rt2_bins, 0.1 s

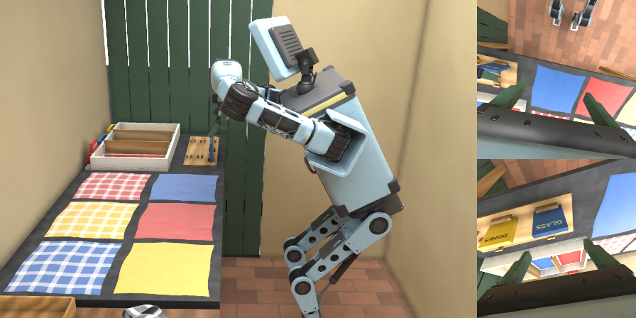R 489 -276 948, 53 1 -85, 0 100 1, 101. L 432 -30 1066, 0 0 -100, 0 100 0, 110. Base. Camera 408 1655 1569, -2 -93 -36, -100 1 3

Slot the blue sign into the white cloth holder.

0 128 128 126 128 128 128 20 128 128 128 128 128 128 0 128 128 128
